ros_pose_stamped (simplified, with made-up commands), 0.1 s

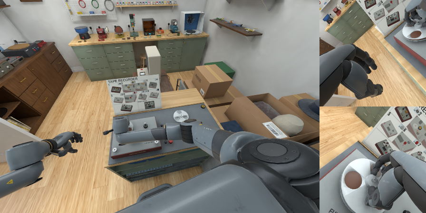R 568 78 88, 0 0 -100, 100 -5 0, 12, tips 17 26 107, 26 65 109, 6 44 71, -13 40 63. L 480 319 189, 0 0 -100, -98 20 0, 37, tips 17 -19 124, 26 -72 125, 6 -73 124, -15 -73 121. Base. Head -19 49. Camera 124 -26 754, 62 -22 -75, -33 -94 0
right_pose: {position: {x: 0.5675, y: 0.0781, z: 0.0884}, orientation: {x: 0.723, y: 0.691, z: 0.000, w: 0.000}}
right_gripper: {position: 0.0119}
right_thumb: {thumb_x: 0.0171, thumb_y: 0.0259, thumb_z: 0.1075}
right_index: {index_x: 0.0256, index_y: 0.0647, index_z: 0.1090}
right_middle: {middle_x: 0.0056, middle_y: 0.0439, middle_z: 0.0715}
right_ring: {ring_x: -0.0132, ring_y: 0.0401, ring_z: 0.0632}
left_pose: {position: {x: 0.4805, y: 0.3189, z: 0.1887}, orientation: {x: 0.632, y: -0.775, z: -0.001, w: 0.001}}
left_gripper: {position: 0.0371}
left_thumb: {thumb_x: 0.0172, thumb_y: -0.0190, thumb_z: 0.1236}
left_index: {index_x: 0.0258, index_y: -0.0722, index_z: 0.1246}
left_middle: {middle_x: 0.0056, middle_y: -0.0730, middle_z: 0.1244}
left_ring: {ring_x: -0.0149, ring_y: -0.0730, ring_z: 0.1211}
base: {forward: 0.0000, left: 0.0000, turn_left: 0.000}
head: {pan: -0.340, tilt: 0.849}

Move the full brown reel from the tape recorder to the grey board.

right_pose: {position: {x: 0.5677, y: 0.0783, z: 0.1002}, orientation: {x: 0.723, y: 0.691, z: 0.000, w: 0.000}}
right_gripper: {position: 0.0000}
right_thumb: {thumb_x: 0.0181, thumb_y: 0.0319, thumb_z: 0.1055}
right_index: {index_x: 0.0246, index_y: 0.0567, index_z: 0.1060}
right_middle: {middle_x: 0.0056, middle_y: 0.0439, middle_z: 0.0685}
right_ring: {ring_x: -0.0132, ring_y: 0.0405, ring_z: 0.0617}
left_pose: {position: {x: 0.4804, y: 0.3189, z: 0.1887}, orientation: {x: 0.632, y: -0.775, z: -0.001, w: 0.001}}
left_gripper: {position: 0.0268}
left_thumb: {thumb_x: 0.0172, thumb_y: -0.0220, thumb_z: 0.1236}
left_index: {index_x: 0.0258, index_y: -0.0712, index_z: 0.1246}
left_middle: {middle_x: 0.0056, middle_y: -0.0720, middle_z: 0.1244}
left_ring: {ring_x: -0.0153, ring_y: -0.0728, ring_z: 0.1211}
